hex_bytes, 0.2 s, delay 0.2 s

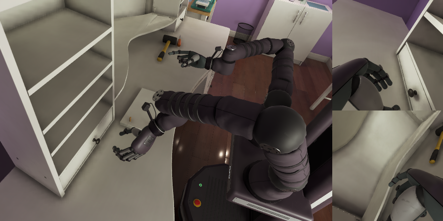R 139 541 930, -91 5 -40, -40 11 91, 82, tips 15 -25 137, 15 109 141, 6 35 80, -8 32 70, -22 32 63. L -71 672 505, -71 61 37, 19 -34 92, 45, tips 15 -12 139, 21 -72 140, 4 -72 140, -12 -73 136, -27 -76 121. Camera 765, 11 69 72, 99 -16 0

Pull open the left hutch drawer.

80080080080080080047B8008008008008008008008008008008008008008008008807D590A800800800B4480E7817F07F38427F380081D7F680083F80080083E800
